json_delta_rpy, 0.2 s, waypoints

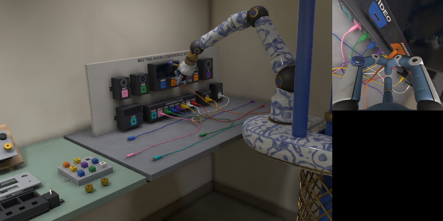R 696 5 200, 60 -4 -80, 33 -90 29, 0, tips 0 -9 134, 4 3 130, -8 6 134. Base. Camera -556 1262 526, 71 -65 -26, -69 -73 -5

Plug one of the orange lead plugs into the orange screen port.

{"arm": {"position": {"x": 4.7, "y": 0.9, "z": 0.3}, "thumb": {"thumb_x": 0.0, "thumb_y": 14.0, "thumb_z": -11.0}, "index": {"index_x": -13.0, "index_y": -7.5, "index_z": -11.0}, "middle": {"middle_x": 17.5, "middle_y": -11.5, "middle_z": -17.0}}, "base": {"forward": 0.1, "left": 0.0, "turn_left": 0.0}}
